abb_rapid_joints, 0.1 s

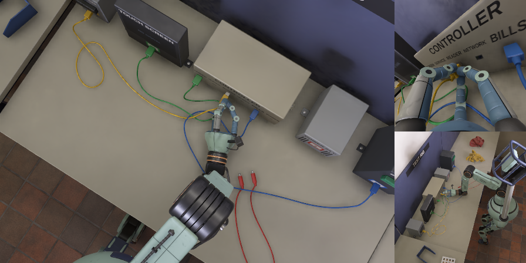R joints 9 64 108 -31 -87 155, 617 23 50, 93 37 -3, 14 -43 -89, 3, tips 0 -15 146, 0 0 144, -11 8 146. Torso joints 290. Base. Camera 391 -10 1184, 10 6 -99, 54 -84 0
MoveAbsJ [9.1,64.0,107.9,-31.0,-87.5,154.5], vmax, fine, tool0;
g_MoveTo 3.4;
Set_thumb [0.0,-14.9,146.2];
Set_index [0.3,-0.1,144.4];
Set_middle [-11.2,8.1,145.6];
Set_torso [289.9];
Set_base [0.0,0.0,0.0];

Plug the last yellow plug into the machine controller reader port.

MoveAbsJ [9.2,64.1,107.4,-31.2,-87.3,154.2], vmax, fine, tool0;
g_MoveTo 0.0;
Set_thumb [0.0,-1.5,139.8];
Set_index [-12.5,-7.5,135.0];
Set_middle [3.3,-1.8,136.2];
Set_base [0.1,0.0,0.0];
